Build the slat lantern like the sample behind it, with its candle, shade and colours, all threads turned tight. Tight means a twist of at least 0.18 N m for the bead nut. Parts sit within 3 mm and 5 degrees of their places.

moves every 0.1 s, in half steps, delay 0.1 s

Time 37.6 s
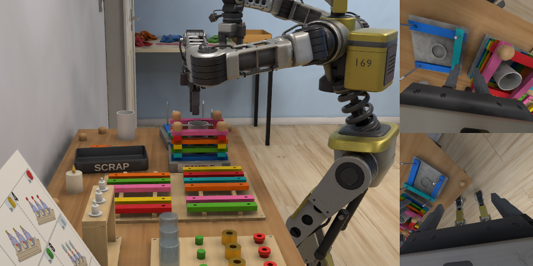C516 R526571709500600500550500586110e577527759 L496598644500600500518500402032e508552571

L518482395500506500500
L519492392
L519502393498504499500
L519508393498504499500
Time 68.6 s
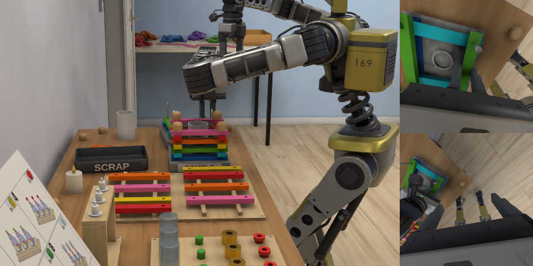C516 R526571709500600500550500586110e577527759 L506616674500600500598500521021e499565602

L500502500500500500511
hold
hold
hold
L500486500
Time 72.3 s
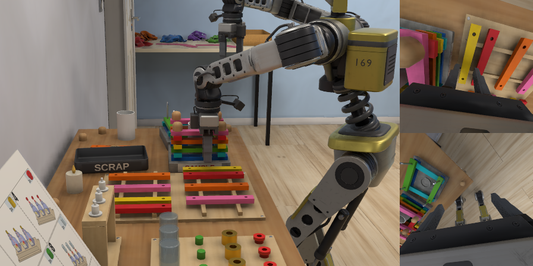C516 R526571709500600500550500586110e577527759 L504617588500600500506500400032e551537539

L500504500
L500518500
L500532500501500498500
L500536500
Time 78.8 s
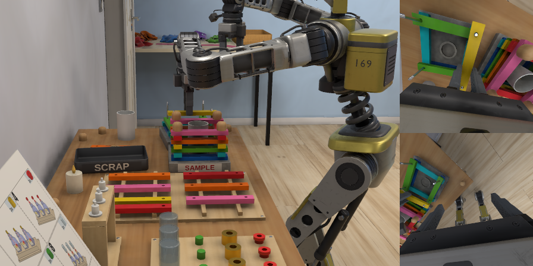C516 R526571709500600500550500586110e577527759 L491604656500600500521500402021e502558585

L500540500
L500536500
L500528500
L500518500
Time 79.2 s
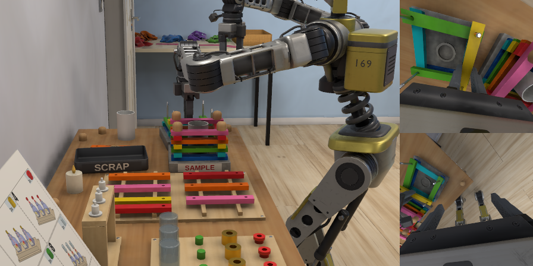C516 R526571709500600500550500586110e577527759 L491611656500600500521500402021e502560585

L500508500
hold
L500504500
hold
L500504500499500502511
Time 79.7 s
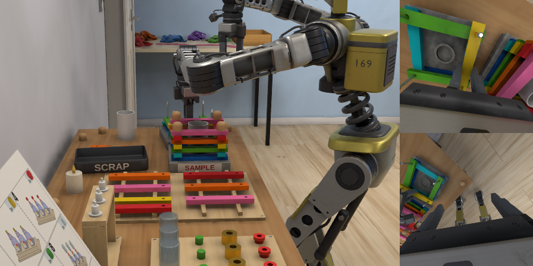C516 R526571709500600500550500586110e577527759 L491613656501600500521500402021e502561584

hold
hold
hold
L500494500
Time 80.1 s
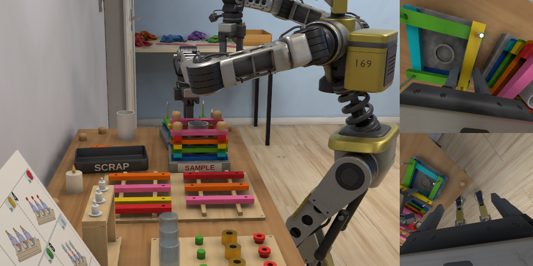C516 R526571709500600500550500586110e577527759 L491614656501600500521500402032e502561585

L498476499500496500500
L498458499500492500500
L500448496500482500500
L499444491500470500500
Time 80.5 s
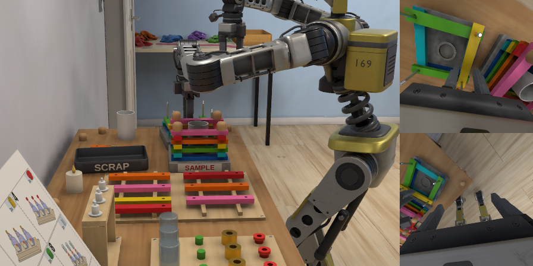C516 R526571709500600500550500586110e577527759 L491606655500600500528500404032e502559584

L496444483500464500500
L494448476500462500500
L492454467500462500500e508474475
L490460460500462500500
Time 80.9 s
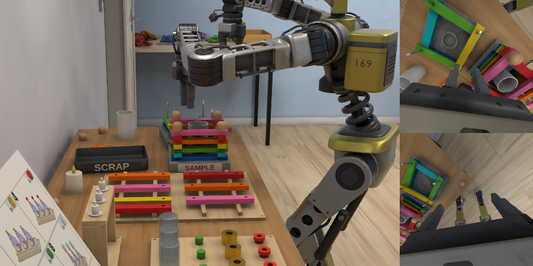C516 R526571709500600500550500587110e577527759 L489594650500600500554500416032e503554580

L491468453498462499500
L490474449498464499500
L489478446500464500500
L487482445500462500500
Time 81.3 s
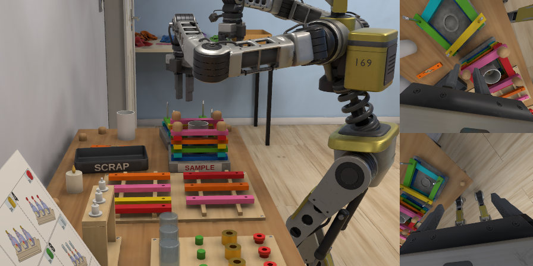C516 R526571709500600500550500586110e577527759 L487589641500600500573500431032e505551574

L488488444500462500500
L486492443500464500500
L487496441500464500500
L487500441498462499500
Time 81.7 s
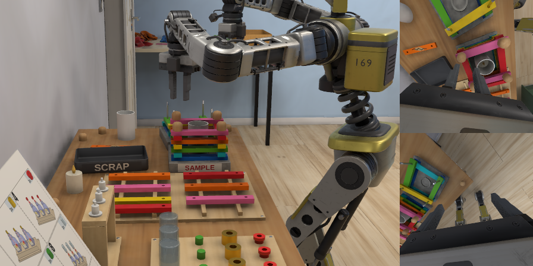C516 R526571709500600500550500586110e577527759 L484586628500600500589500454032e511549565

L486502443498462499500
L486502443500462500500
L488504444500462500500
L489506442500464500500
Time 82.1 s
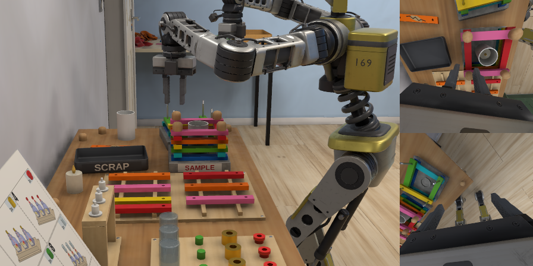C516 R526571709500600500550500586110e577527759 L481587616500600500598500482032e518547557

L487506441500464500500
L486508443500462500500
L488510444500462500500
L488510444500462500500
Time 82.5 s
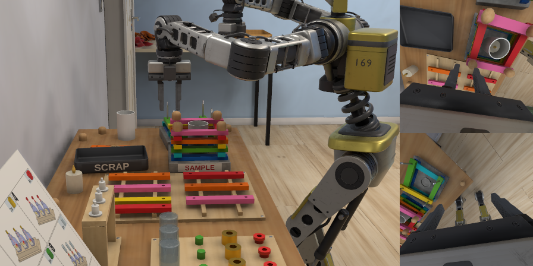C516 R526571709500600500550500586110e577527759 L479588603500600500599500511032e525545551

L488512444500464500500
L488514444498464499500
L486514443497462501500
L486514443499462502500
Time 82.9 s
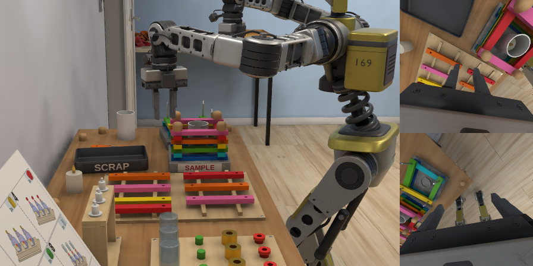C516 R526571709500600500550500586110e577527759 L476591591500600500592500538032e532543547

L488516444500464500500
L490516444500464500500
L487516445500462500500
L487518445500462500500
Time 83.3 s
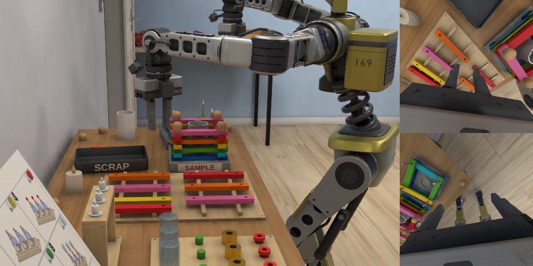C516 R526571709500600500550500586110e577527759 L473595577500600500576500566032e537541544

L487520445500462500500e509504493
L488520444499462502500
L488518444499464502500
L489520446500464500500
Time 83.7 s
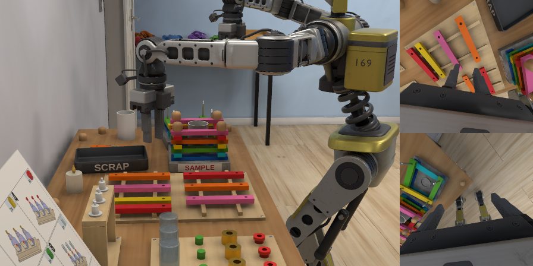C516 R526571709500600500550500586110e577527759 L470599566500600500557500582032e538541543

L488522448500462500500
L488524448500462500500
L488524448500462500500
L488524448500464500500
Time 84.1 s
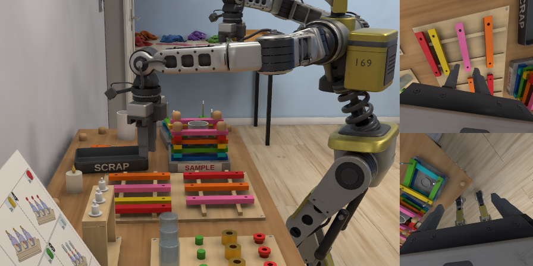C516 R526571709500600500550500586110e577527759 L468604554500600501531500595032e539541543

L488526448498464499500
L488528448498464499500
L488534448500466500500
L488538448499472502500
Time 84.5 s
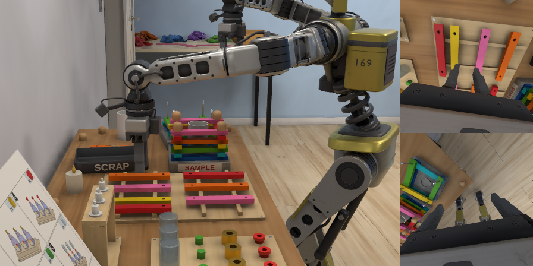C516 R526571709500600500550500586110e577527759 L465611541501600500501500600032e535543544

L490536460499484502500
L495532474
L498518488
hold
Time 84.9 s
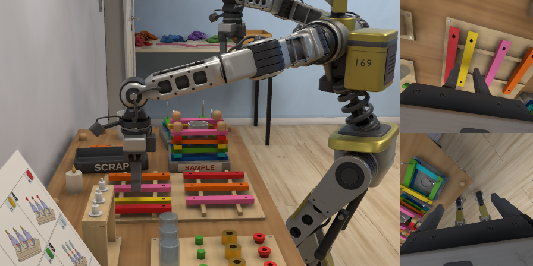C516 R526571709500600500550500586110e577527759 L464617535500600500493500600032e533544546

L500500500
hold
L500502500
L500516500
L500532500
L501538498
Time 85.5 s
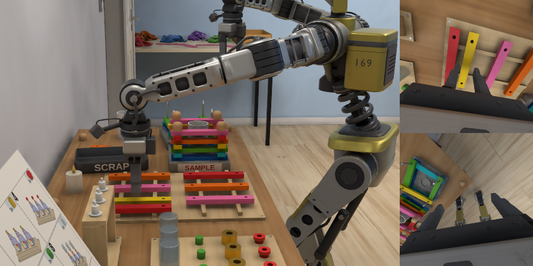C516 R526571709500600500550500586110e577527759 L463620535500600500494500600032e532545546

L501532498
L500520500
hold
hold
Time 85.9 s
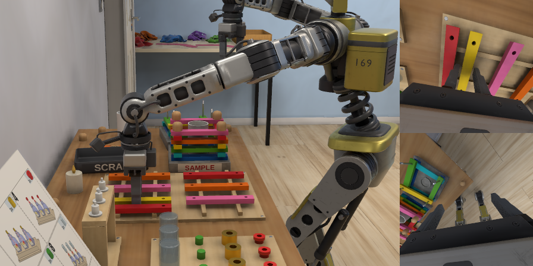C516 R526571709500600500550500586110e577527759 L463625535500600500494500600032e530546547

L500498500500500500468
hold
hold
hold
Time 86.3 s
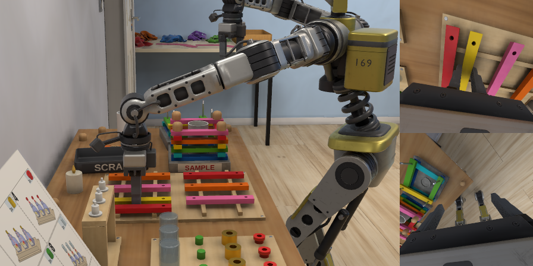C516 R526571709500600500550500586110e577527759 L463625535500600500494500600021e530546547

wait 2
L500478500
L499452502
L501436507500498500500
L503430519
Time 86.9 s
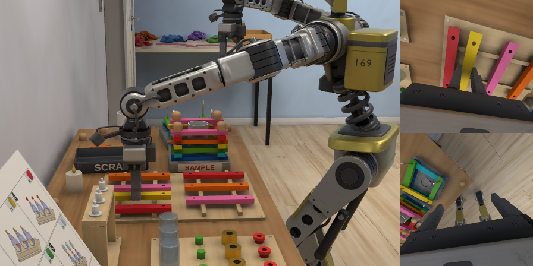C516 R526571709500600500550500586110e577527759 L463618535500600500494500600021e533544546

L505430536
L508436555501498498500
L511444575501496498500
L514452589
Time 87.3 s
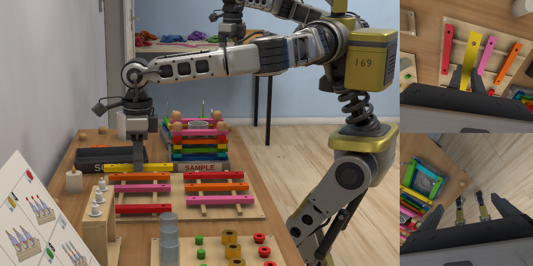C516 R526571709500600500550500586110e577527759 L465605542500600500492500600021e536542544

L515460597500498500500
L515466598500496500500
L515472598
L516476601
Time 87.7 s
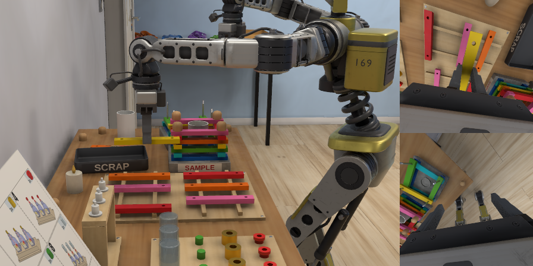C516 R526571709500600500550500586110e577527759 L468595565500600499489501599021e537541544

L515480603503498499500
L515482603503496499500
L517486604
L517488604500498500500
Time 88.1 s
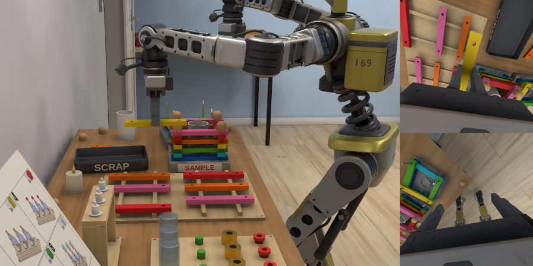C516 R526571709500600500550500586110e577527759 L471591585500600500488500599021e532543546

L515490603500496500500
L515492603e447514541
L514492605500498500500e445508547
L516494605500496500500
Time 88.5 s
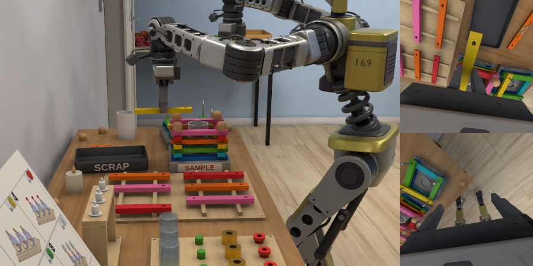C516 R526571709500600500550500587110e577527759 L475589608500600500486500599021e521547554

L517496604
L517498604503498499500
L515500603503496499500
L515502603
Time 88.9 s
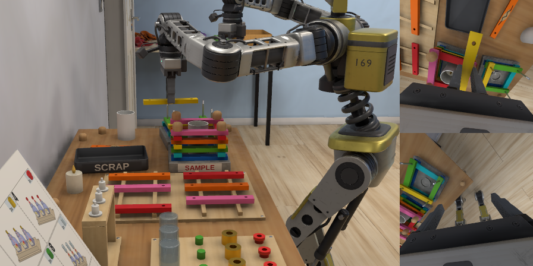C516 R526571709500600500550500586110e577527759 L479588633500600500483500599021e507550572

L517504604500498500500
L516504605500498500500
L515506603500496500500
L515510603e477502590
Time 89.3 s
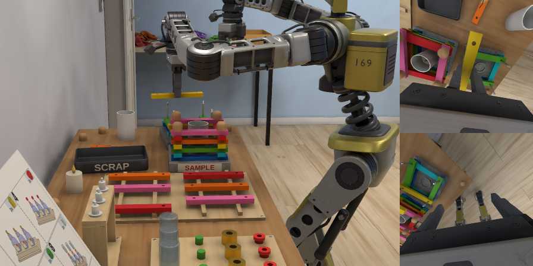C516 R526571709500600500550500586110e577527759 L482588653501600500482501598021e500552586

L515514603502498501500e483500590
L516516601502498501500e491504589
L515522588502498501500e497508578
L511528569e502512561
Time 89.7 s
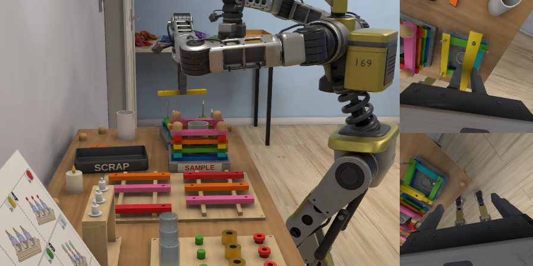C516 R526571709500600500550500586110e577527759 L486591676501600500479501598021e497553607

L506530539e503512531
L502526516
L499514502
hold
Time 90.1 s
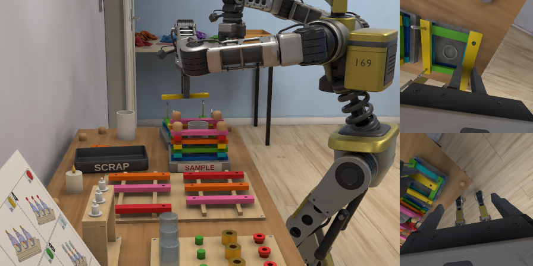C516 R526571709500600500550500587110e577527759 L488598686500600500479500598021e497555615

hold
hold
L500508500
L500514500
L501518498
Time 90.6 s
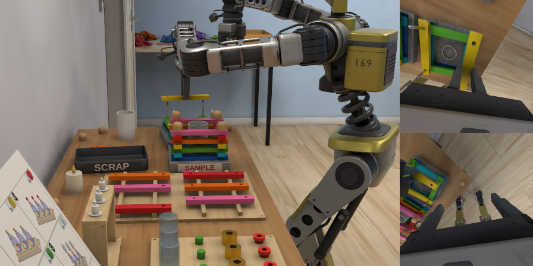C516 R526571709500600500550500586110e577527759 L488599686500600500479500598021e497556615

L501516498
L500516500
L499514502
L500510500
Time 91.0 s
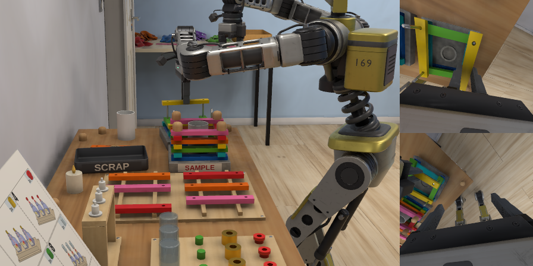C516 R526571709500600500550500586110e577527759 L488602686500600500479500598021e497557615

hold
hold
hold
L500516500
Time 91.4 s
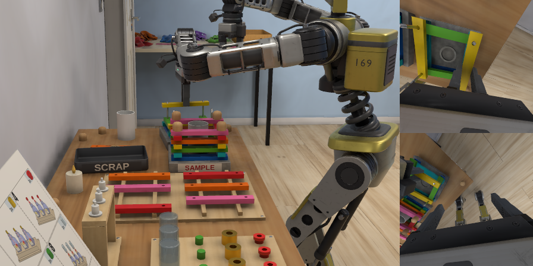C516 R526571709500600500550500586110e577527759 L488603686500600500479500598021e497558615

L499534502498500499500
L499540502
L500536500
L501528498
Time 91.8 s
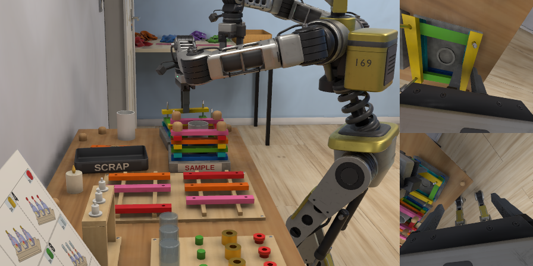C516 R526571709500600500550500586110e577527759 L488611686501600499479501598021e498562615

L500518500
hold
L500502500
L500502500500500500500
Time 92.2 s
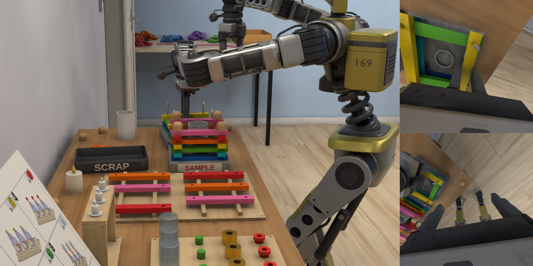C516 R526571709500600500550500586110e577527759 L487613686500600499479501598021e498563615

hold
L500502500500500500511
hold
hold
hold
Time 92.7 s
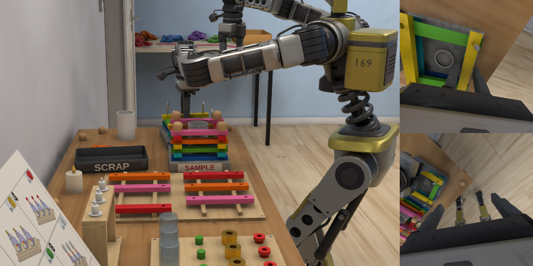C516 R526571709500600500550500586110e577527759 L488614686500600499479501598032e498563615

L500494500
L500474500
L499452497
L497438486
L494434472500502500500e493466476
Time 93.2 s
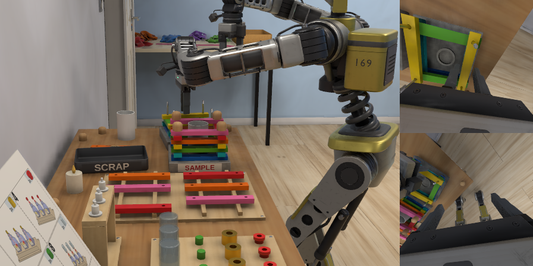C516 R526571709500600500550500586110e577527759 L487608686500600500479500598032e498561615

L488438450500504500500e494464457
L484448431500504500500
L481462413501504498500
L476474402
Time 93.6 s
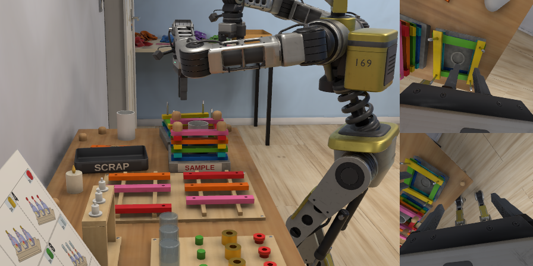C516 R526571709500600500550500586110e577527759 L485595675500600500481500598032e497554605

L475484395500504500500
L475492395
L476500393498504499500
L476504393498504499500
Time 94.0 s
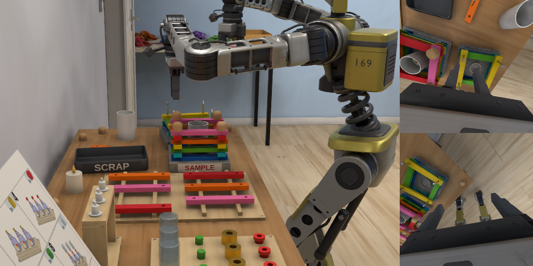C516 R526571709500600500550500586110e577527759 L479591650500600501484499599032e502552581

L475510395498504499500
L475514395500504500500
L475516395500504500500
L475520395
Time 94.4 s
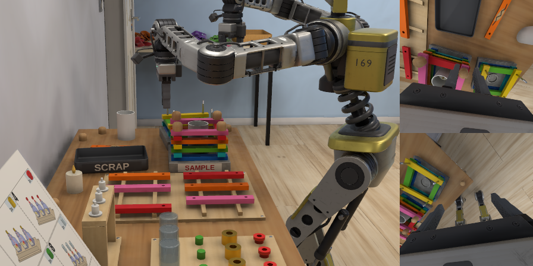C516 R526571709500600500550500586110e577527759 L473593627500600500487500599032e512551565

L474524397498504499500
L476526398
L475530400499504502500
L475534400499504502500
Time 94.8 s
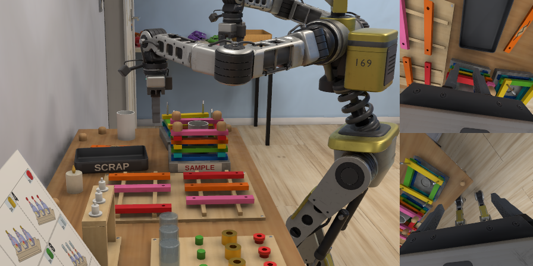C516 R526571709500600500550500586110e577527759 L469598607501600500490500599032e519549556

L476540402500504500500
L478546405500504500500
L480552415
L483554429
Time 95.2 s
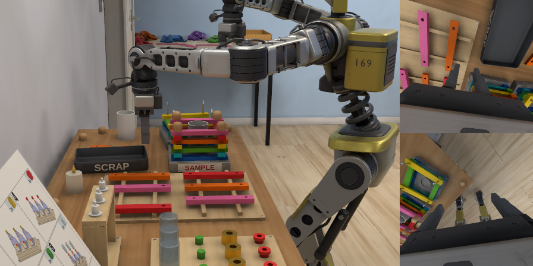C516 R526571709500600500550500586110e577527759 L463606586500600500493500600032e526547550

L490548455
L496536479
L498518495499502502500
hold
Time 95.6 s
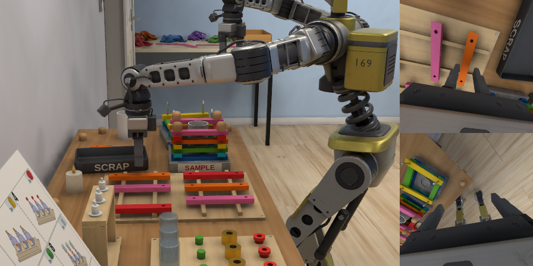C516 R526571709500600500550500586110e577527759 L461617575500600500493500600032e527548550

hold
L503516499
L503532499
L500538500501500498500
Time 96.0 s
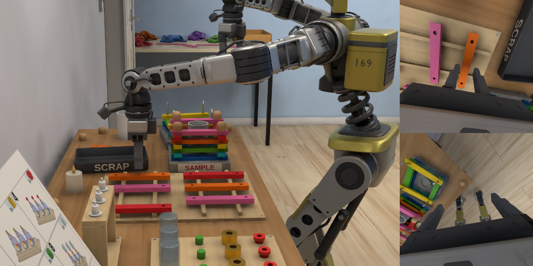C516 R526571709500600500550500586110e577527759 L461619575500600500494500600032e527548550

L499532502
L499520502
hold
hold
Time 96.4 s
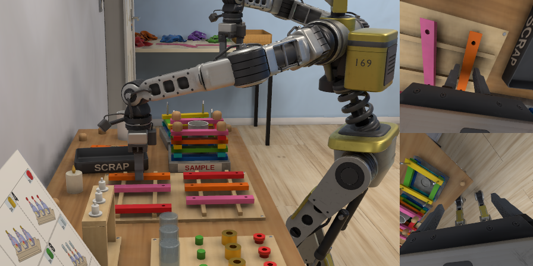C516 R526571709500600500550500586110e577527759 L461625575500600500494500600032e525550551

L500498500500500500468
hold
hold
hold
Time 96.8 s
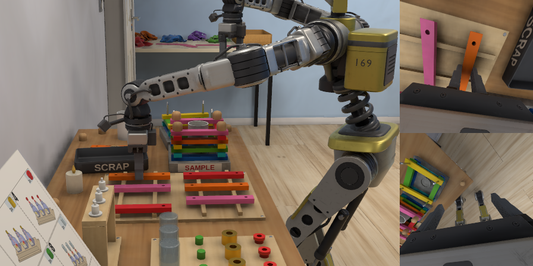C516 R526571709500600500550500586110e577527759 L461625575500600500494500600021e525550551

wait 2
L500478500
L502452501500502500500
L502430505500512500500
L502420516500524500500
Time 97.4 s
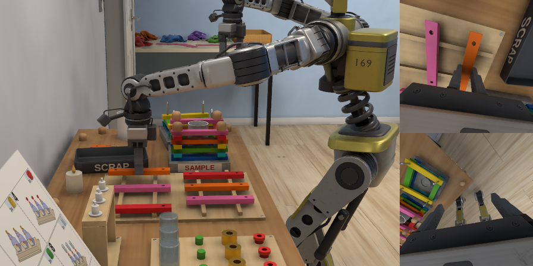C516 R526571709500600500550500586110e577527759 L461620575500600500494500600021e526548550

L506420535498532499500
L508426550500534500500
L510438566500536500500
L511448575501536498500
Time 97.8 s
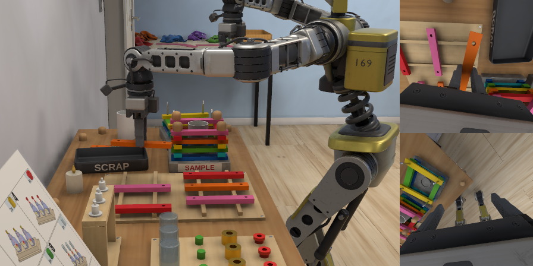C516 R526571709500600500550500586110e577527759 L462603582500600500516500599021e527547550

Re500500500 L512458582501538498500e469502524
L514466585500538500500
L514470589500536500500
L514478589500536500500
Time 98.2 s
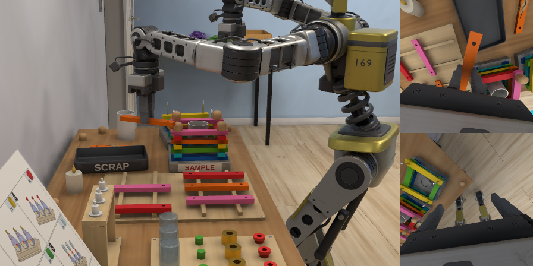C516 R526571709500600500550500586110e577527759 L465593599500600500543500590021e521547555

L513482591500536500500
L515486592501536498500
L515490592501536498500
L515492592502536501500e460500557
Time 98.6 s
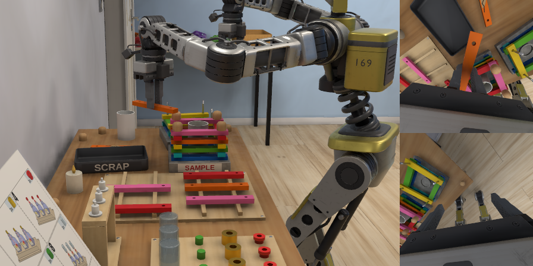C516 R526571709500600500550500586110e577527759 L469589622501600499569500573021e510550567

L514496594502538501500
L514500594502538501500
L513504591500536500500
L513506591500536500500
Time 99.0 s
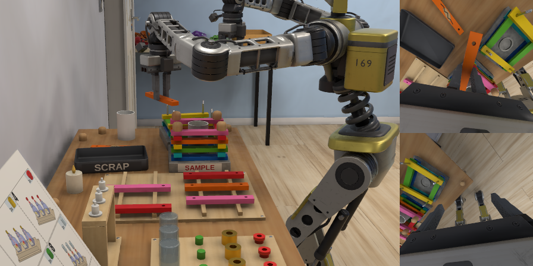C516 R526571709500600500550500586110e577527759 L471588640500600500585500553021e504550578

L515512592500536500500
L515518588502534501500
L513526576502526501500
L509532559500516500500
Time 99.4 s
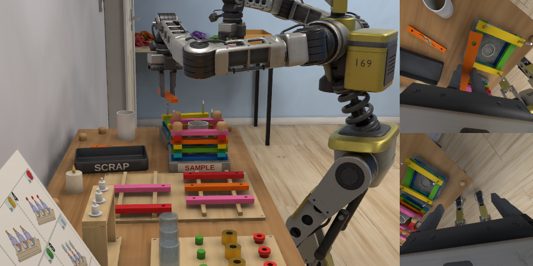C516 R526571709500600500550500586110e577527759 L475590659500600500596500529021e498552594

L506532535500508500500
L503528514
L499516502
hold
